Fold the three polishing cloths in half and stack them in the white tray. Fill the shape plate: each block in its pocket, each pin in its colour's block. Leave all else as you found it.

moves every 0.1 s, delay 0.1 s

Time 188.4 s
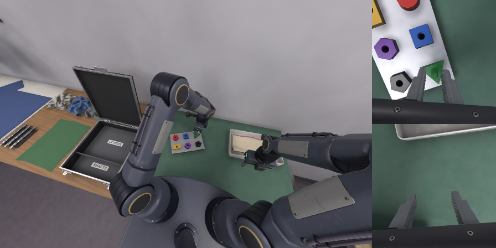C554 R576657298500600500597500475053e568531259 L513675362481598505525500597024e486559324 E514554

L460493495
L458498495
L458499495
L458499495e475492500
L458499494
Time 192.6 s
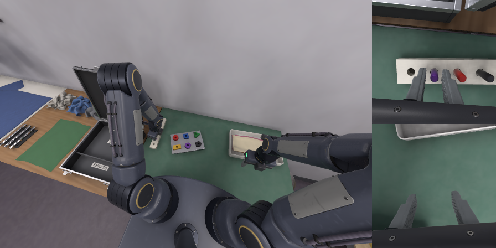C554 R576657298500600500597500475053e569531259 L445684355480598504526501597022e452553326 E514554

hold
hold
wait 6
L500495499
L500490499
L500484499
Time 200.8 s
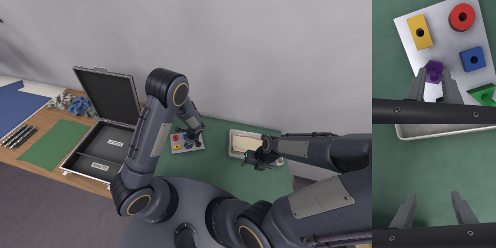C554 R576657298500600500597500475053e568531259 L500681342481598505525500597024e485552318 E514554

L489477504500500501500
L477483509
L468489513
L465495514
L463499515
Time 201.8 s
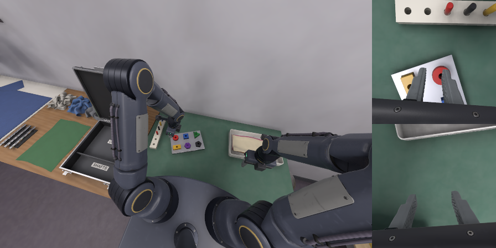C554 R576657298500600500597500475053e569531259 L472672354480598505525500597024e461546319 E514554

L464499515
L465499515
L467502513
L474507510
L481510507
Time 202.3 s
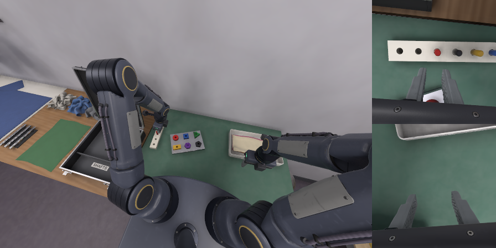C554 R576657298500600500597500475053e569531259 L453672362481598505525500597024e451547321 E514554

L488511505
L493508502500501500500
hold
hold
hold
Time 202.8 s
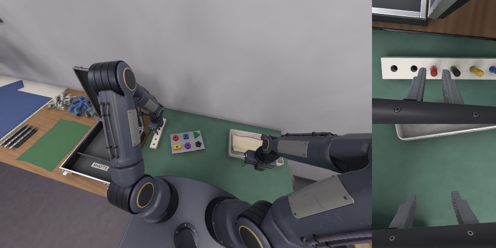C554 R576657298500600500597500475053e569531259 L447677365481598505526500597024e448551324 E514554

hold
hold
L501499500
hold
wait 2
L500504498500499500500
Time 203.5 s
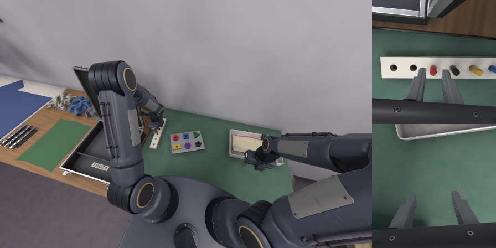C554 R576657298500600500597500475053e569531259 L447676365480598505526500597024e449551324 E514554

L500509498
L500512499
L499512499
L499511499
L500509499
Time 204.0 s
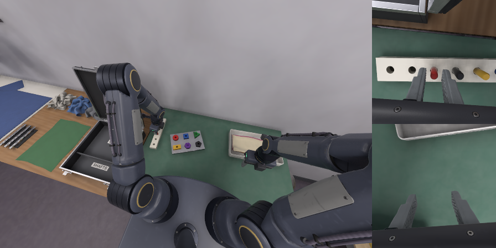C554 R576657298500600500597500475053e569531259 L447682365480598505525500597024e450554327 E514554

L500505499
hold
L500500499
hold
L500499499500500500476
L500499499
hold
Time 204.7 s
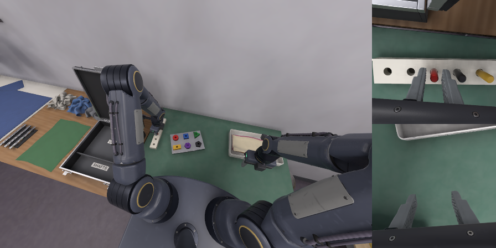C554 R576657298500600500597500475053e569531259 L447684365480598505525500597024e451556329 E514554

hold
hold
hold
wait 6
L500494499
L500487499
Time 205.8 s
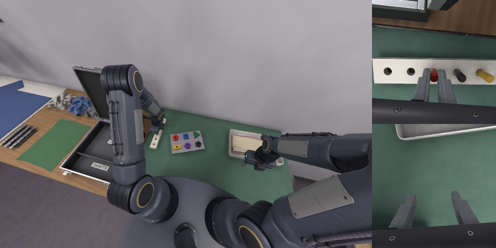C554 R576657298500600500597500475053e569531259 L447684365480598505525500597011e451556329 E514554

L502480499e491488487
L504475498
L512477496
L522481494
L528489493
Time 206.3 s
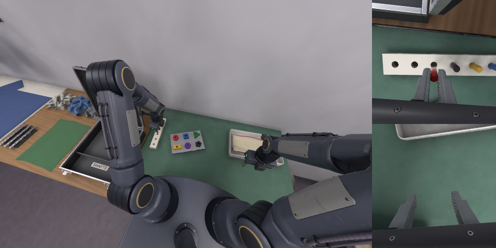C554 R576657298500600500597500475053e569531258 L450674364481598505525500597011e449549323 E514554

L530496492
L531499491
L531499491
L531500491
L531501492
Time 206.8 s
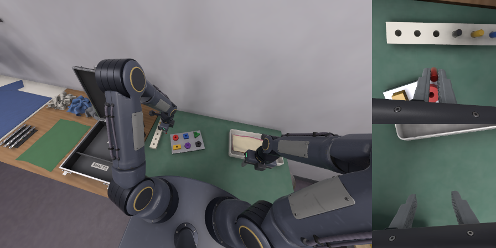C554 R576657298500600500597500475053e569531258 L466671360480598505525500597011e458547320 E514554

L528504493501500499500
L523509493
L514511495e511508507
L506511498
hold
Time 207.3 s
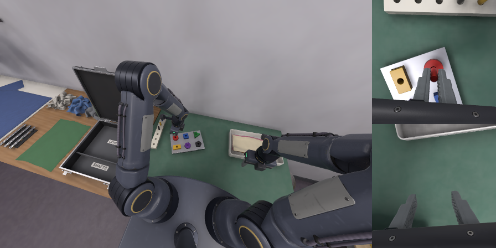C554 R576657298500600500597500475053e568531259 L479674357481598505525500597011e467549321 E514554

hold
L499499499
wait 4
L499500499
hold
L499500499
L499501499
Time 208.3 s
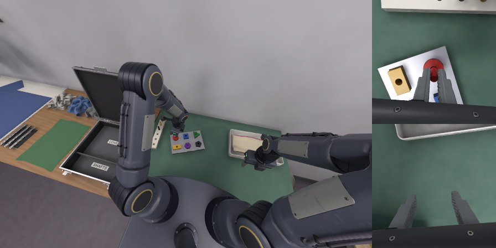C554 R576657298500600500597500475053e569531259 L479676357481598505525499597011e468550322 E514554

hold
L500502499
L500503499
L500504499
L499504499
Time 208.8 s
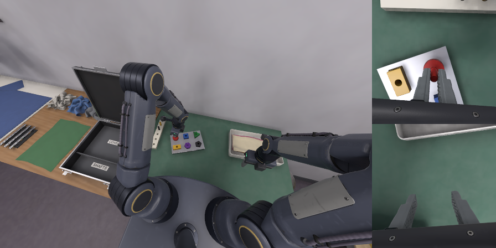C554 R576657298500600500597500475053e569531259 L479678357481598505525500597011e468551323 E514554

L499504499
L499504499
L499505499
L499505499
L499504499
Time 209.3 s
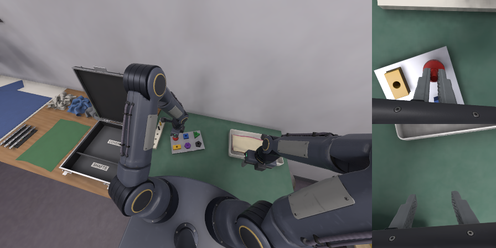C554 R576657298500600500597500475053e568531259 L479680357481598506525499597011e470553324 E514554

L499504499
L499504499
L499504499
L499504499
L499499499
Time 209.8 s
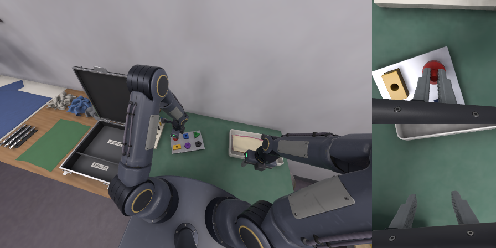C554 R576657298500600500597500475053e568531259 L479682357481598506525499597011e471554325 E514554

hold
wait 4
L499500499500500500513
hold
hold
hold
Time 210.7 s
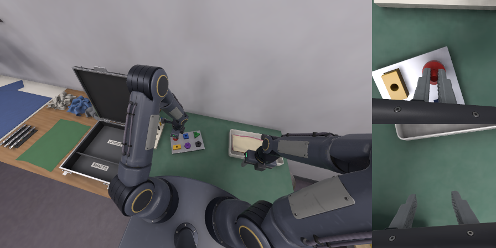C554 R576657298500600500597500475053e568531259 L479683357481598506525499597011e471554325 E514554

hold
hold
hold
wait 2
L500494499
L500487500
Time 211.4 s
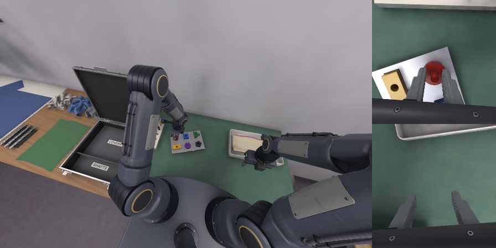C554 R576657298500600500597500475053e569531259 L479683357481598505525499597024e471554326 E514554

L497480502
L491475504499501501500
L482478509
L475487514
L470495517
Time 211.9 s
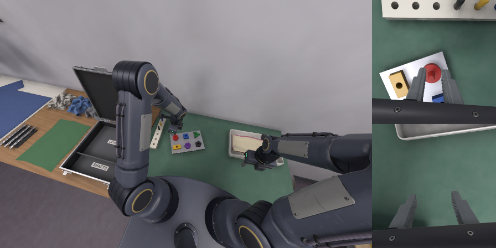C554 R576657298500600500597500475053e568531259 L476673358481598505526500597024e464549321 E514554

L469498518
L469499517
L468500518
L469503517
L471506516
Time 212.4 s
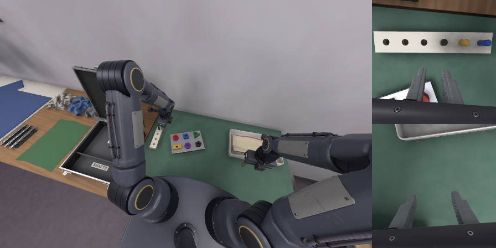C554 R576657298500600500597500475053e569531259 L459671369481598505526501597024e454550324 E514554

L478509512
L486511507e492511510
L494508503
hold
L500500499
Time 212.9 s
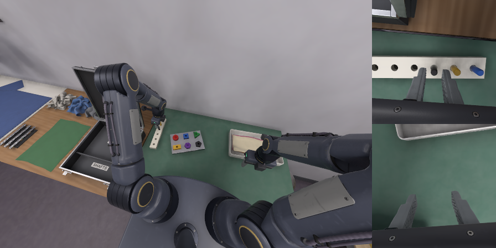C554 R576657298500600500597500475053e569531258 L449676375480598504526501597024e449555328 E514554

hold
hold
L501504499
L501508499501499500500
L501511500
L500511499
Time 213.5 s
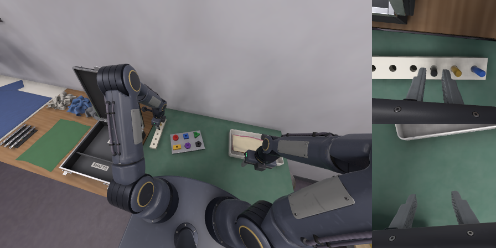C554 R576657298500600500597500475053e569531259 L449678375480598505525500597024e449556329 E514554

L500511499
L500509499
L500505499
hold
hold
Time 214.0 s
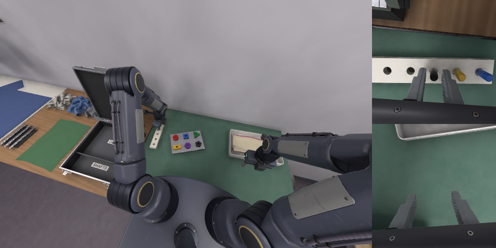C554 R576657298500600500597500475053e569531258 L449684375480598505525500597024e451559332 E514554

hold
L500499500500500500476
hold
hold
hold
hold
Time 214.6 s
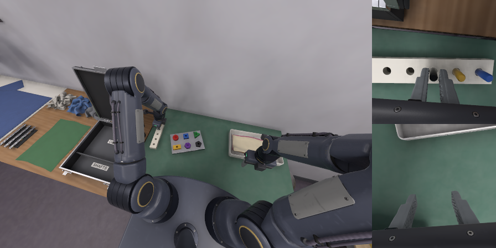C554 R576657298500600500597500475053e569531258 L449684375480598505525500597016e451559332 E514554

hold
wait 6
L500496499
L500491499
L500486499
L500482499
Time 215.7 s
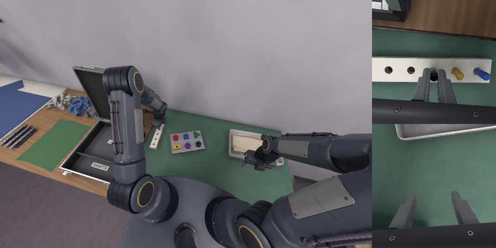C554 R576657298500600500597500475053e569531258 L449681375480598505525500597011e451558331 E514554

L501478498
L504476497
L509475495
L514476493
L521483490
